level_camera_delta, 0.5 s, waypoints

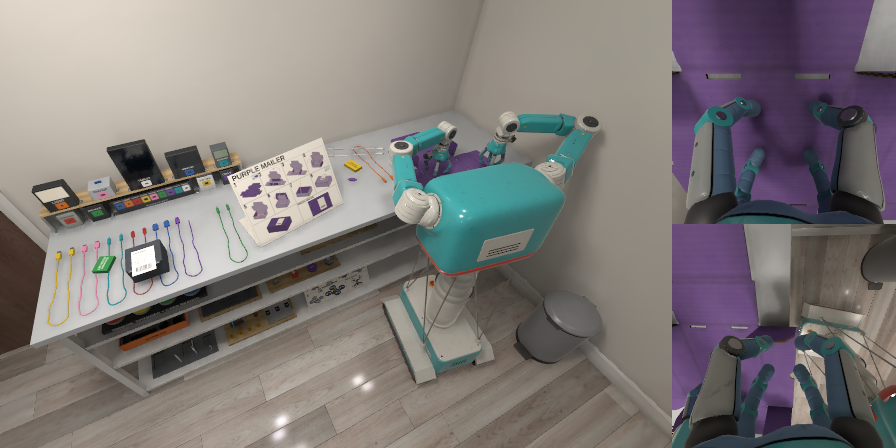R 704 878 1211, -3 100 7, -33 6 -94, 37, tips 0 -25 123, 25 0 123, 0 25 123, -25 0 123. L 490 958 1268, 1 100 0, -95 1 33, 70, tips 0 42 123, 41 0 123, 0 -42 123, -42 0 123. Base. Camera 973, 0 73 69, 100 0 0

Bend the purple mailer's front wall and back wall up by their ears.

R500524502500500500486t500508500i492500500m500491500r509500500 L500511500499500500499t500499500i502500502m500499501r500500502 B500500500
